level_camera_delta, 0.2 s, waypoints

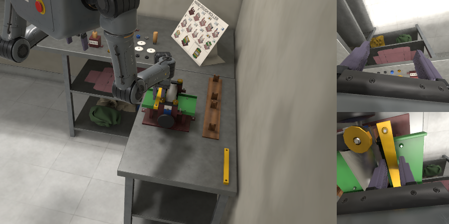R 52 965 1309, -1 100 1, -99 -1 15, 27. L -366 832 1515, 9 99 14, -85 0 52, 94. Base. Camera 1084, 6 62 78, 99 -10 0

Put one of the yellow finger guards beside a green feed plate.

R500501500500500500507 L500500500
